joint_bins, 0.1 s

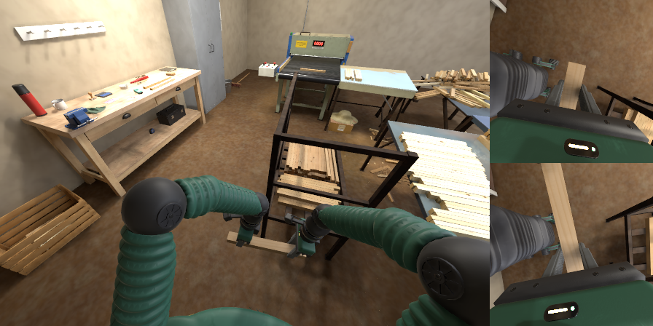R joints 13 25 23 120 4 35 94, 429 -100 215, 0 21 -98, 100 0 0, 35. L joints 5 30 32 114 -35 51 -40, 429 100 217, 0 21 -98, 100 0 0, 35. Torso joints 628. Base. Head 12 42. Camera 115 16 922, 73 16 -67, 21 -98 0

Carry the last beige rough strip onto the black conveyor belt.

128 128 128 128 128 128 128 0 128 128 128 128 128 128 128 59 128 143 150 129 128 128
